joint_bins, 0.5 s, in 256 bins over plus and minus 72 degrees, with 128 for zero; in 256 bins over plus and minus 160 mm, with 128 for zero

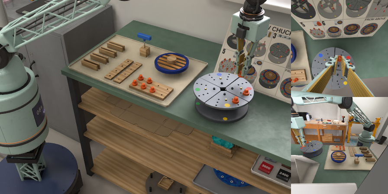R joints 2 59 42 0 81 133, 1074 -39 169, -1 0 -100, 71 -71 -1, 14. Torso joints 57. Base. Camera 779 -1314 1025, -7 78 -62, 100 6 -4

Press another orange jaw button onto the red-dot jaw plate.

128 131 127 128 127 128 1 128 128 128 128
